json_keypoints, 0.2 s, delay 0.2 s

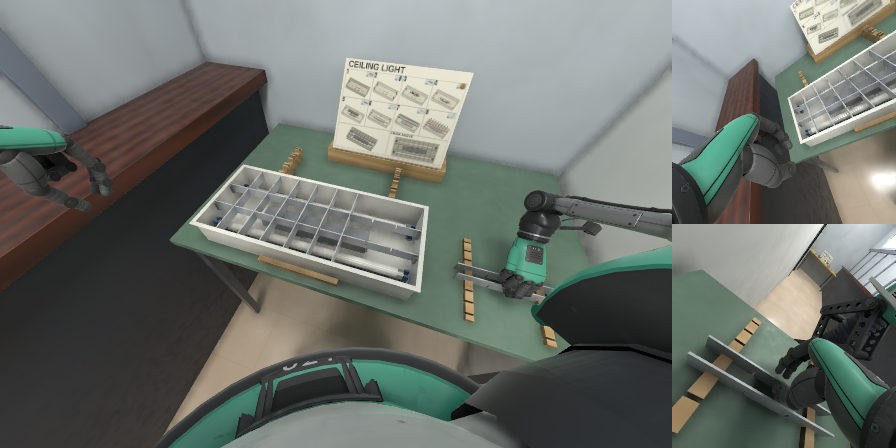R 213 -506 38, -7 4 -100, -86 50 8, 15, tips 15 32 125, 24 62 125, 7 62 125, -10 40 66, -21 39 59. L 408 309 340, 0 0 -100, -94 35 0, 18, tips 15 -30 124, 24 -63 125, 6 -64 125, -10 -40 66, -21 -40 59. Base. Head -12 51. Camera 86 -16 593, 59 -13 -79, -20 -98 1
{"right": {"points": [222.0, -510.8, 157.2, 228.2, -514.9, 36.2, 197.9, -497.4, 39.1], "thumb": [15.0, 31.7, 124.7], "index": [23.7, 61.9, 125.5], "middle": [6.5, 61.8, 125.3], "ring": [-9.9, 40.0, 66.2], "little": [-21.1, 39.2, 59.3]}, "left": {"points": [408.0, 308.2, 460.4, 390.1, 315.2, 340.4, 425.9, 301.9, 340.4], "thumb": [15.2, -30.4, 124.5], "index": [24.0, -63.3, 125.3], "middle": [5.9, -63.8, 125.3], "ring": [-10.1, -40.0, 66.2], "little": [-21.2, -39.5, 59.4]}, "base": [0.0, 0.0, 0.000], "head": [-0.206, 0.890]}

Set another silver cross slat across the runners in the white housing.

{"right": {"points": [220.9, -510.2, 149.1, 227.2, -514.6, 28.0, 196.7, -496.9, 31.0], "index": [23.1, 62.2, 125.5], "middle": [6.5, 61.9, 125.3], "ring": [-10.0, 39.9, 66.2], "little": [-21.2, 39.3, 58.8]}, "left": {"points": [407.8, 308.4, 460.6, 389.9, 315.4, 340.6, 425.6, 302.1, 340.6], "thumb": [15.2, -29.7, 124.7], "index": [24.0, -63.5, 125.3], "ring": [-10.2, -40.2, 65.6], "little": [-20.9, -39.6, 59.5]}}
